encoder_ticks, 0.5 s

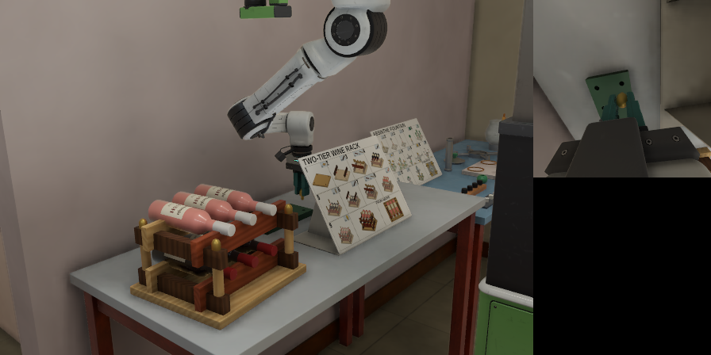R joints -12 54 92 78 -55 -81 21, 714 -289 88, 0 -1 -100, -100 1 0, 19. Torso joints 600. Base. Camera -347 1034 619, 65 -71 -27, -74 -67 -3
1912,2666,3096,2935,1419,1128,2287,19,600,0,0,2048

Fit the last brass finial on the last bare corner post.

1719,2728,3143,3145,1372,1052,2266,0,601,0,0,2048
